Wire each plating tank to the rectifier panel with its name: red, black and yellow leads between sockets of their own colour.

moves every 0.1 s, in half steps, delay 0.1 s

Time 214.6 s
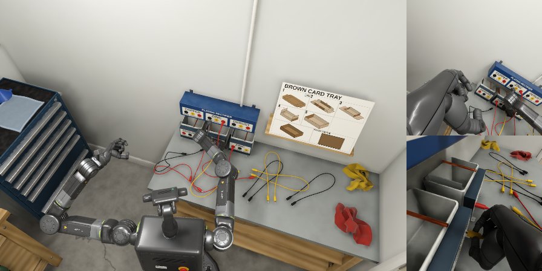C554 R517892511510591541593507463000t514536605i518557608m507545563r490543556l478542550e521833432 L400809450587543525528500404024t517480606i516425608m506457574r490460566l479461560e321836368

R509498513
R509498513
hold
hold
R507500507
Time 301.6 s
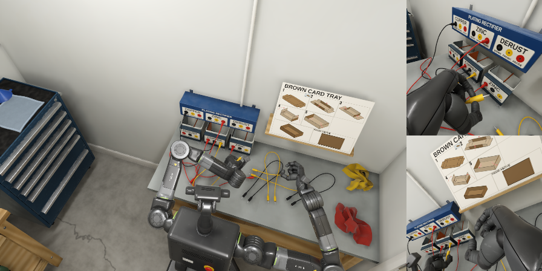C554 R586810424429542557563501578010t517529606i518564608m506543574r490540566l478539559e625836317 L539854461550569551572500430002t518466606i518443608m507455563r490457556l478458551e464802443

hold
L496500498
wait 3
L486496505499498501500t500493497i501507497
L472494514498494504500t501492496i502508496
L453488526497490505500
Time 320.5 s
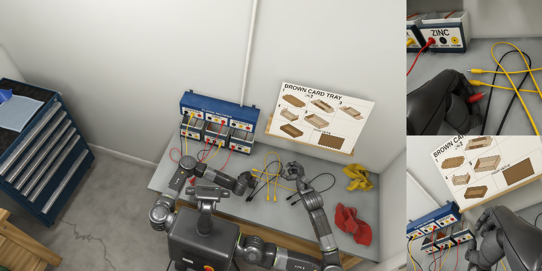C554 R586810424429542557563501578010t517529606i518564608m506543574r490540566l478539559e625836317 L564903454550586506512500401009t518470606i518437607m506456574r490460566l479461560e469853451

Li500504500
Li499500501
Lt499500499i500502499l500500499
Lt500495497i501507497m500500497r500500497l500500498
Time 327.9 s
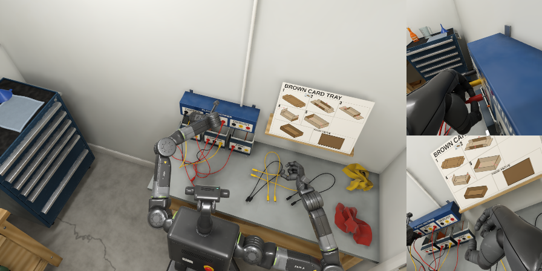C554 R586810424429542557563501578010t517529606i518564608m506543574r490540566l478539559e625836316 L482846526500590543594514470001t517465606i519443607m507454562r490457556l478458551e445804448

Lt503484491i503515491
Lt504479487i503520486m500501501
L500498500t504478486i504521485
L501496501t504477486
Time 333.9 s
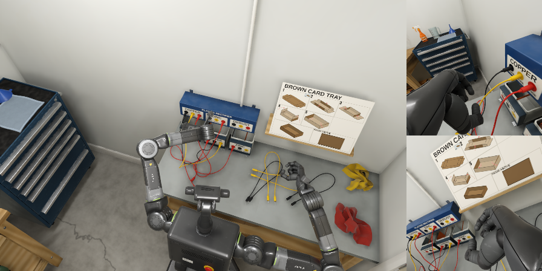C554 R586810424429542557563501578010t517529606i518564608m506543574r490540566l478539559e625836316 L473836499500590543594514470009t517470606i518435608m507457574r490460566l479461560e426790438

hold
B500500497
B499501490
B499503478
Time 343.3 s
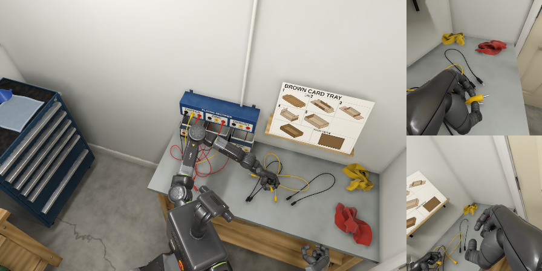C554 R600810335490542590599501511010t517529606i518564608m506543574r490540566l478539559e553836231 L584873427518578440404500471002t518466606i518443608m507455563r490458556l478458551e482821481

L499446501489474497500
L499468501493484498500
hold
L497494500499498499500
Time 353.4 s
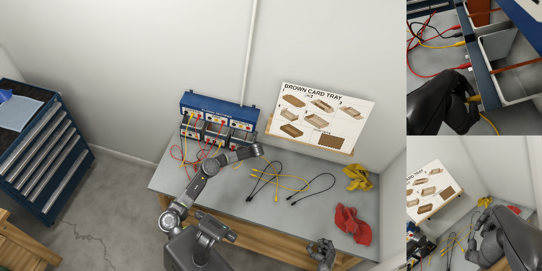C554 R604810339466542584593501537010t517529606i518564608m506543574r490540566l478539559e586836226 L557892499534587536594473478000t515464605i518442608m507456567r490458558l479460553e498833436

Lt502507503m500500502r500501505
Lt501502499i500498500m499500504r500500504
Lt500499499i500501500
L496494498m500500503r500499503
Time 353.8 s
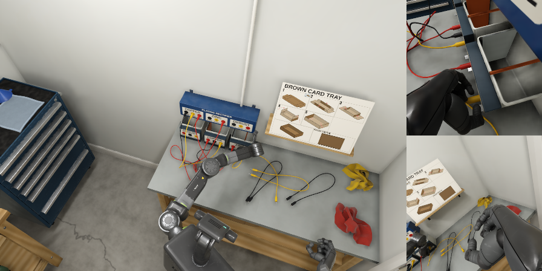C554 R604810339466542584593501537010t517529606i518564608m506543574r490540566l478539559e586836226 L556892499534587536594473478012t518472608i517434608m506456572r490460565l479461559e498833436

L492488494
L488478489
L484468482r499500500
L482456468r500500499
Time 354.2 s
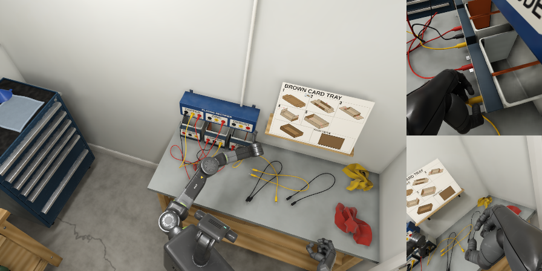C554 R604810339466542584593501537010t517529606i518564608m506543574r490540566l478539559e586836226 L555890498534587536594473478010t518471607i518435608m506456574r490459568l479461559e496831438

L479446449r500500498
L478438434
L477430424
L477434424
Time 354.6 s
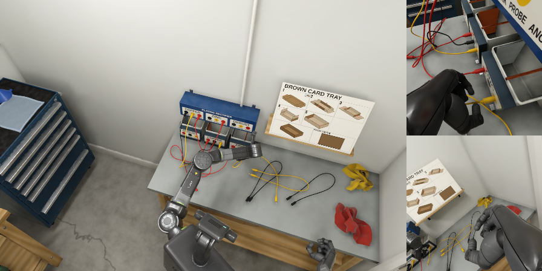C554 R604810339466542584593501537010t517529606i518564608m506543574r490540566l478539559e586836226 L552881489534587536594472478010t517470607i518436608m507456574r490459567l479461559e487823440

L481440431
L485452444
L488466460
L490480477
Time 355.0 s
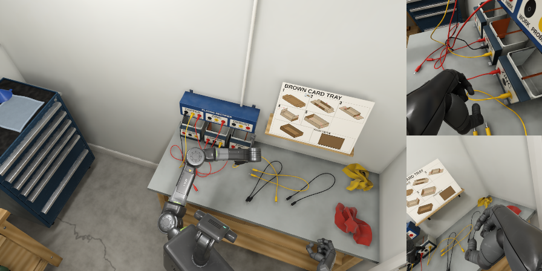C554 R604810339466542584593501537010t517529606i518564608m506543574r490540566l478539559e586836226 L549869476534587536593472477010t517470607i518436608m507456574r490459566l479461559e480815441

hold
L497496497
hold
hold
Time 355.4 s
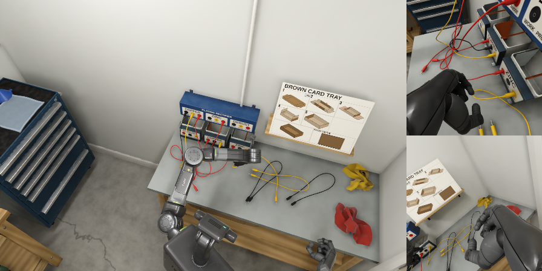C554 R604810339466542584593501537010t517529606i518564608m506543574r490540566l478539559e586836226 L548867473534587536594473478010t517470607i518436608m507456574r490459566l479461559e479814441

hold
B501500499
B506499489
B515498473
B526497454
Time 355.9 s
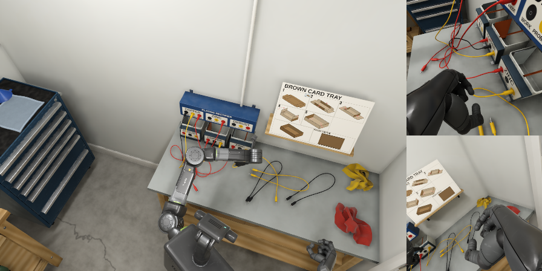C554 R605810337468542585594500535010t517529606i518564608m506543574r490540566l478539559e585836226 L551867472535587535593472476010t517470607i518436608m507456574r490459566l479461559e481814441

B533495442
B536494438
B534494441
B527496452
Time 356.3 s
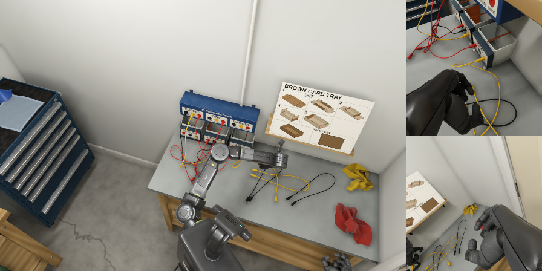C554 R620810324483542589598501519010t517529606i518564608m506543574r490540566l478539559e581836217 L589868466540587528588473461010t517470607i518436608m507456574r490459566l479461559e511814446

B517498468
B507499486
hold
hold
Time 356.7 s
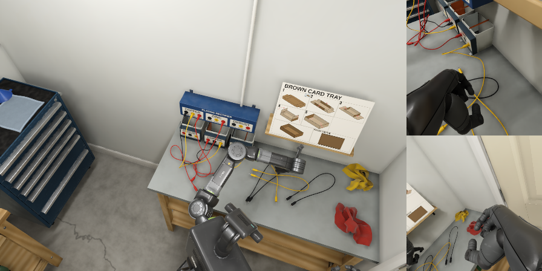C554 R625810316490542590599501511010t517529606i518564608m506543574r490540566l478539559e577836212 L606867460542587526584473454010t517470607i518436608m507456574r490459566l479461559e531813448

hold
L504502502
hold
hold
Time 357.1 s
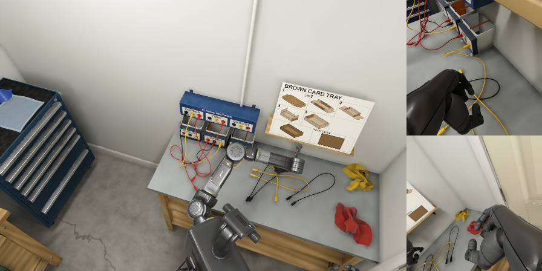C554 R624810317490542590599501511010t517529606i518564608m506543574r490540566l478539559e577836212 L605867460542587525584473454010t517470607i518436608m507456574r490459566l479461559e531814447

hold
L494498500
L492502500499506501500
R499498501 L486508499500514503500
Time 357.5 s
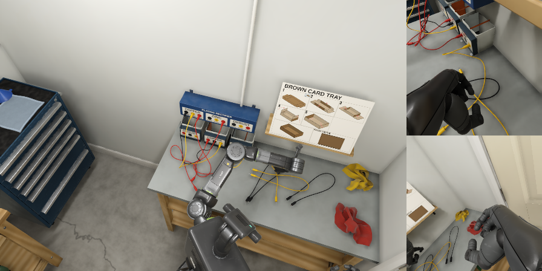C554 R624810316490542590599501511010t517529606i518564608m506543574r490540566l478539559e577836212 L605867460542587525584473454010t517470607i518436608m507456574r490459566l479461559e531814447

L473516500500528506500
L462522497500538508500
L449528494499548511500
L445532493501554513500
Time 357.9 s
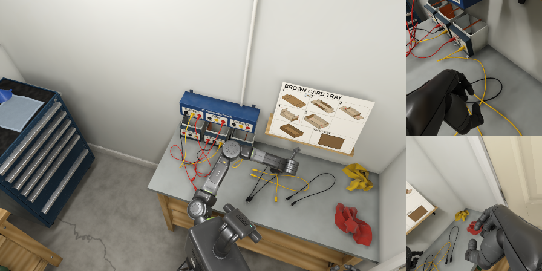C554 R625810317490542590599501511010t517529606i518564608m506543574r490540566l478539559e577836212 L600871459542589517575476438010t517470607i518436608m507456574r490459566l479461559e525814451

L442536493502558514500
L442536493503560516500
L441534494505560514500
L444532494506560513500
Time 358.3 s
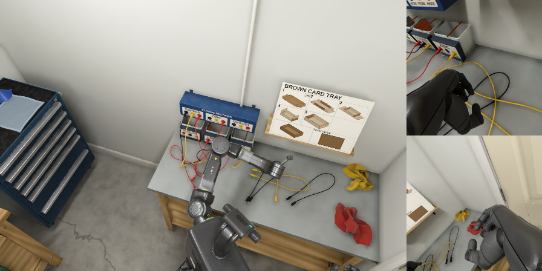C554 R624810317490542590599501511010t517529606i518564608m506543574r490540566l478539559e577836212 L589878457537593503547484413010t517470607i518436608m507456574r490459566l479461559e512817458

L442530493508560512500e424514520
L442530493509558510500
L442528493509560510500
L444530497512560511500
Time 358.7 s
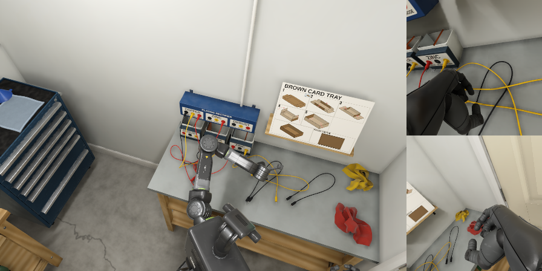C554 R624810317490542590599501511010t517529606i518564608m506543574r490540566l478539559e577836212 L578885456529596495510491401010t517470607i518436608m507456574r490459566l479461559e497820462

L449530506512558508500e409546509
L454534520512556508500e408554505
L476532545508542506500
L498526564505524503500
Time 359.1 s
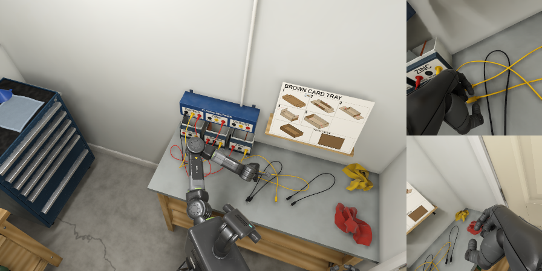C554 R624810317490542590599501511010t517529606i518564608m506543574r490540566l478539559e577836212 L568891457521598493472498404010t517470607i518436608m507456574r490459566l479461559e480828464

L511518560
L512512543
L509504522
hold
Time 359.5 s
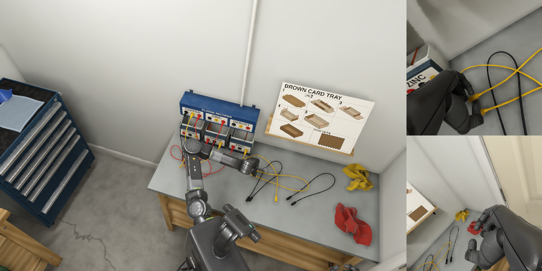C554 R624810317490542590599501511010t517529606i518564608m506543574r490540566l478539559e577836212 L570895468519598493466500406010t517470607i518436608m507456574r490459566l479461559e476832464

L499498501
hold
hold
L497506508
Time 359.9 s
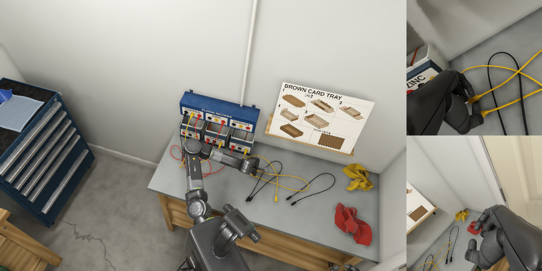C554 R624810317490542590599501511010t517529606i518564608m506543574r490540566l478539559e577836212 L570895468519598493466500406010t517470607i518436608m507456574r490459566l479461559e476832464

L493514517
L493526522
L496530522501502499500e492516500
L496530517e500516500
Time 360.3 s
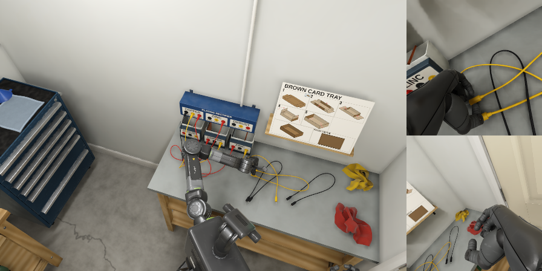C554 R624810317490542590599501511010t517529606i518564608m506543574r490540566l478539559e577836212 L569898471519598493466500406010t517470607i518436608m507456574r490459566l479461559e475833464

L497524508e503512500
L499518501
L499518499
hold
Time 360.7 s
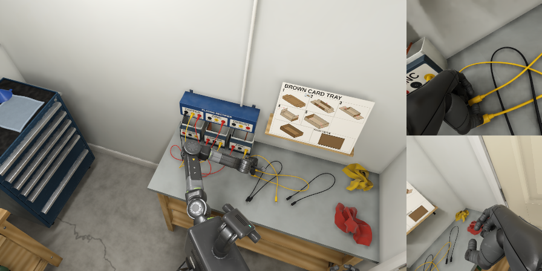C554 R624810316490542590599500511010t517529606i518564608m506543574r490540566l478539559e577836212 L569902473520598493465500406009t518470606i518436608m507456574r490459566l479461559e475835464

hold
L497518500
hold
Lt500501501
Lt500496501i501505500
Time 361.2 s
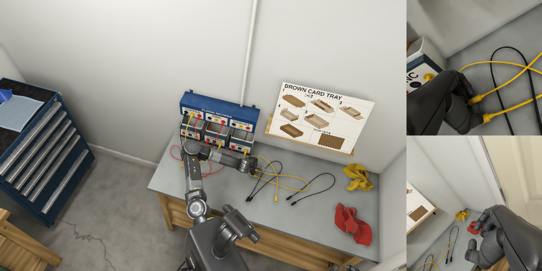C554 R624810316490542590599500511010t517529606i518564608m506543574r490540566l478539559e577836212 L569902473520598492465500406009t518470606i518436608m507456574r490459566l479461559e474835464

hold
Li501505500
Lt499497500i500505500
Li500505500
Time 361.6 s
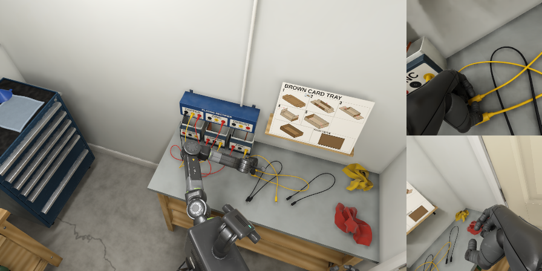C554 R624810316490542590599500511010t517529606i518564608m506543574r490540566l478539559e577836212 L569902473520598492465500406002t518466606i519441608m507456574r490459566l479461559e475835464

Lt499498500i500505500
Lt500499499i501504498m500500499r500500499
Lt501494497i502507495m500500497r500500497l500500498
Lt501490494i502510492
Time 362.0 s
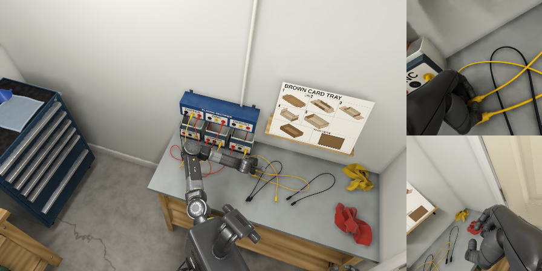C554 R624810316490542590599500511010t517529606i518564608m506543574r490540566l478539559e577836212 L569902473520598492465500406002t518466606i518443609m507456574r490459566l479461559e475835464

Lt501490495m500500497r500500497l501500497
L500510500t501488494i503513493m500500497r500500497
L500498500m500500497r500500497l501499498
L511490501m500500497r500500497l500500498
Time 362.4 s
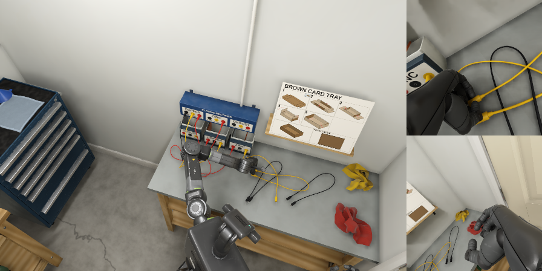C554 R624810316490542590599500511010t517529606i518564608m506543574r490540566l478539559e577836212 L569902473520598492465500406002t518466606i518442608m507456570r490460562l479461556e475835464

L530482503
L552480504t500489494i502510494m500500497r500500497l500500498
L565486504t500493496i501507496m500500497l500499498
L576492504501502499500t500494497i501506497m500500497r500499497l500499498
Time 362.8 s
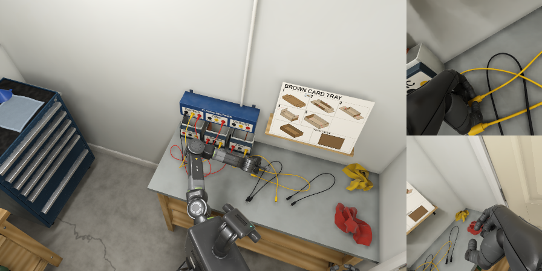C554 R624810317490542590599500511010t517529606i518564608m506543574r490540566l478539559e577836212 L575899474520598493466500406002t518466607i518443608m507456567r490460559l479460554e479833465

R500500500 L580494506m500500497l500499498
L586494506500502497500m500499498
L589496506499502499500r499499499l500499499e587486489
L595496507500504497500
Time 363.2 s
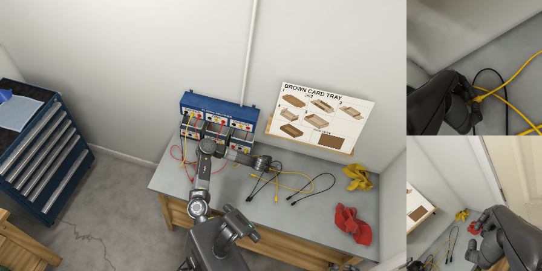C554 R624810317490542590599501511010t517529606i518564608m506543574r490540566l478539559e577836212 L591899475520598493464500407002t518466607i518443609m507456563r490459557l478459551e494831464

L596496508500502497500t500492496i501507496r499499499
L593500508500502497500i502508495r500498499
L590500508499502496500t501490495i502509495
L582502507t501489494i502510494
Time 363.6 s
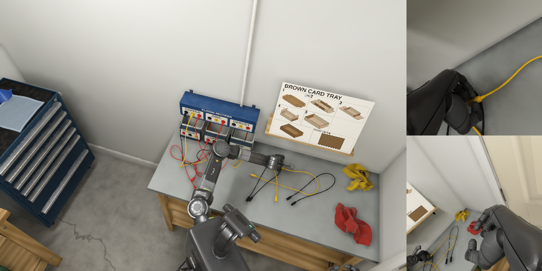C554 R625810317490542590599501511010t517529606i518564608m506543574r490540566l478539559e577836212 L610899476521597492463500407002t518466607i519443608m507455563r490457556l478458551e512830461

L578500506500502497500t501488493i502511493
L572502505t501487493i502512493
L566506505500502497500
L555512504
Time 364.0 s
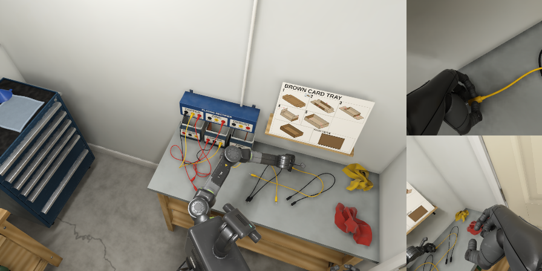C554 R624810317490542590599501511010t517529606i518564608m506543574r490540566l478539559e577836212 L626899477522597491461500408002t517466607i521443609m507455563r490457556l478458551e526833455

L541520504
L525524504t502489494i499510493
L510528502t502493497i499507496m500499499
L500526500t502494497i499506496
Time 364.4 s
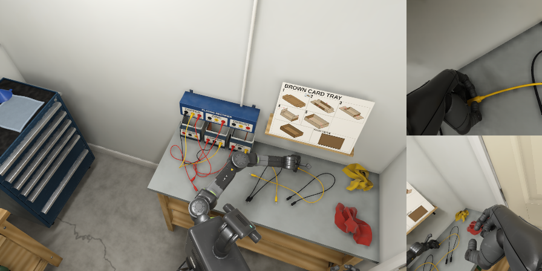C554 R624810316490542590599501511010t517529606i518564608m506543574r490540566l478539559e577836212 L634903478523597491461501408001t517465606i519443608m507455563r490457556l478458551e536838449

Lt501494498i501506497
Lt501492497i501508497
L496518501t501491497i501509497
Lt502490496i502510496
L496518501499502501500t501492497i501508497
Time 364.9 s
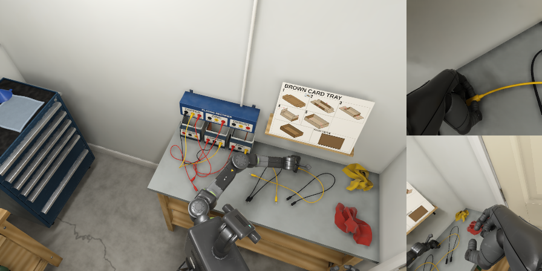C554 R624810316490542590599501511010t517529606i518564608m506543574r490540566l478539559e577836212 L634903477524597491461501408001t518465605i519444607m507454562r490457556l478458551e536839449

Lt500497499i500503499
Lt500501500i500499500
Lt500502500
Lt500503501i500498501
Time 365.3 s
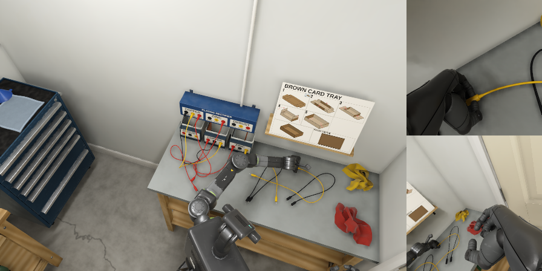C554 R624810316490542590599501511010t517529606i518564608m506543574r490540566l478539559e577836212 L634904477524597491460501408002t518465604i519442606m507454562r490457556l478458551e536839449

Lt500503501i500497501
Lt499505502i499495501
Lt500505502i499494502
Lt499506502i498494502
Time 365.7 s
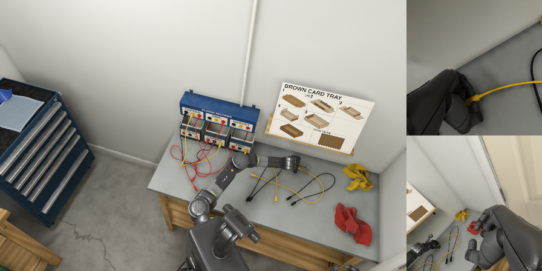C554 R624810316490542590599501511010t517529606i518564608m506543574r490540566l478539559e577836212 L634904477524597491460501408005t518467603i519441605m507454562r490457556l478458551e536839449

Lt499506503
Li498495503
Lt499504504i498494503m500502512r500503510l501502509
L494512500t500502502i500499501l501502508
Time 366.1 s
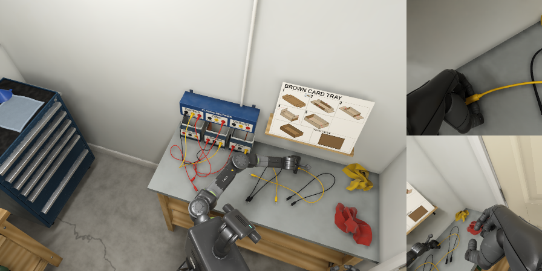C554 R624810316490542590599501511010t517529606i518564608m506543574r490540566l478539559e577836212 L634904478524597491460501408008t518470604i518439606m507454562r490457556l478459551e536839449

L494506500t500497500i501504499m500501507r500502506l501501505
L494498503t500493499i501509497m500500497r500499498l500500498
L494488503499500501500t500493498i501510496m500500497r500500497
L496476501t500495499i501506499m500500497r500500497
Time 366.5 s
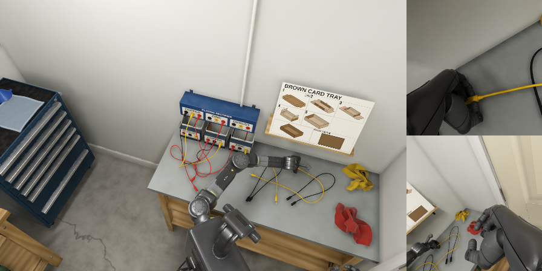C554 R625810317490542590599501511010t517529606i518564608m506543574r490540566l478539559e577836212 L634904477523597490460500408002t518466604i519442605m507457570r490459562l479460557e536839449

L496466490t500499500i500501501m500500497r500500497l501499498
L495466480497502500500t500503502i500498503l501499498
L497472476m500500499r500499499l500499499
L498482480m500500503r500500502l500500501
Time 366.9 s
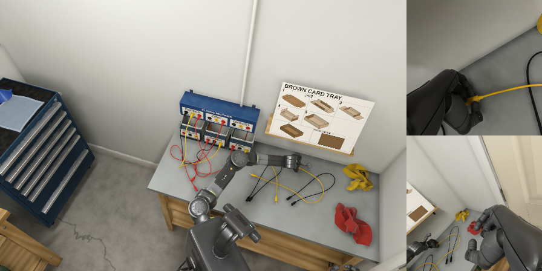C554 R624810317490542590599501511010t517529606i518564608m506543574r490540566l478539559e577836212 L634898475523597489460499409004t518468606i519441607m507457566r490459559l479460554e535836450

L499492487t500502500i499495500m499500504r500500503l500501503
Li499495500m499500506r500501506l500501505
Lt500501500m500500506
Lm500500503r500501503l500501502
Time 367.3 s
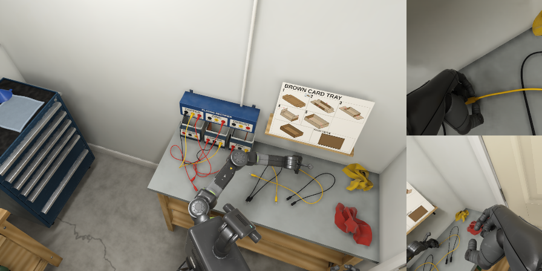C554 R625810317490542590599501511010t517529606i518564608m506543574r490540566l478539559e577836212 L634897473523597489459499409008t518470606i518437608m506457571r490460564l478461558e535835450

Lm500500502r500500501l501500501
L497498500
L500496494497498497500e501494499
L505494488492496494500e501492499
L511490477484494488500e500492500
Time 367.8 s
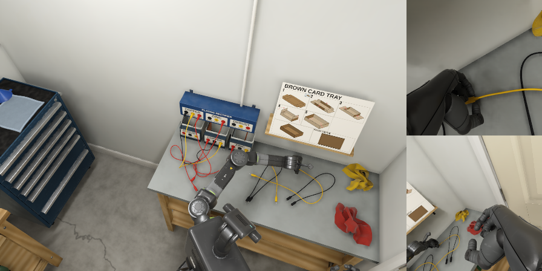C554 R624810317490542590599501511010t517529606i518564608m506543574r490540566l478539559e577836212 L634897472524596488460498408009t518470606i518436608m506457574r490460566l479461559e534834450

L517486466476492482500e499494501
L522478456469488477500e494494503
L527470446461484471500e493494504
L532462439452482468500e493492504
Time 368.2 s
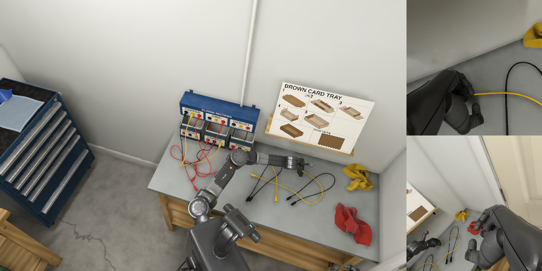C554 R624810317490542590599501511010t517529606i518564608m506543574r490540566l478539559e577836212 L639894464537589474465487407009t518470606i518436608m506457574r490460566l479461559e534833450

L533450432442478466500e493490504
L535440425434476465500e493490504
L534428421427472463500e491488505
L533416420417470464500e488486505
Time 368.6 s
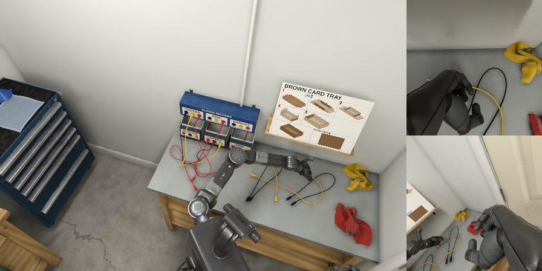C554 R625810317490542590599501511010t517529606i518564608m506543574r490540566l478539559e577836212 L647883450560563451473458413009t518470606i518436608m506457574r490460566l479461559e532831451

L528402421407468465500e487486506
L522392429400466466500e485488508
L516382434393466470500e483486508
L510376442384466475500e483488508
